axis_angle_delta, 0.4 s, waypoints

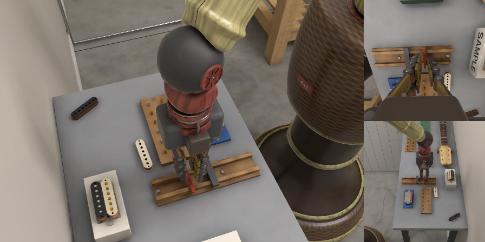R 609 167 55, -1 -1 -100, 100 -9 -1, 13. Camera 751 464 644, -24 -55 -80, -92 40 0

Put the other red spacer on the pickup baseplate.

position: 0.1 0.1 -1.8; rotation: 0.63 -0.77 0.08 0.3
